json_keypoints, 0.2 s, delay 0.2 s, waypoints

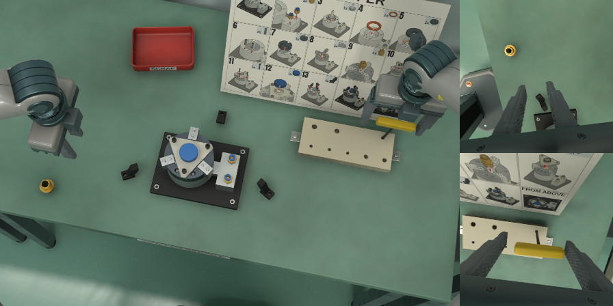R 637 -322 105, 0 0 -100, -7 -100 0, 103. L 494 303 160, 0 0 -100, 100 -8 0, 36. Base. Camera 119 -40 1328, 32 3 -95, 13 -99 1
{"right": {"points": [637.3, -322.2, 224.9, 641.5, -261.1, 104.9, 632.3, -383.6, 105.0]}, "left": {"points": [493.7, 303.6, 279.5, 521.8, 301.1, 159.6, 466.2, 305.4, 159.5]}, "base": [0.0, 0.0, 0.000]}

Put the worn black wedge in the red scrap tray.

{"right": {"points": [634.7, -316.7, 273.2, 639.2, -255.4, 153.2, 630.0, -377.9, 153.2]}, "left": {"points": [493.8, 303.9, 279.4, 522.0, 301.8, 159.5, 466.5, 306.3, 159.3]}, "base": [-0.1, 0.0, 0.000]}
